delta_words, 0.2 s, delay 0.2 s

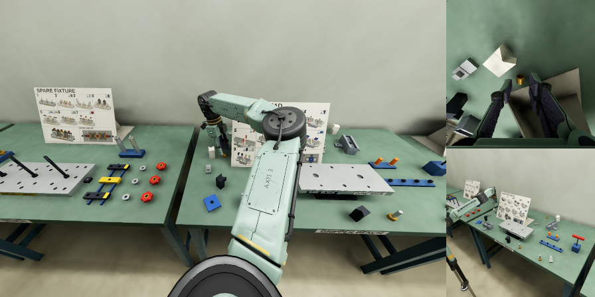R -2 487 559, 23 96 -13, 49 0 87, 33. Base. Head 1 41. Camera 537, 0 65 76, 100 0 0

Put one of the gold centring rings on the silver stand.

R right 4 down 20 near 3 tipaway 0 B500500500
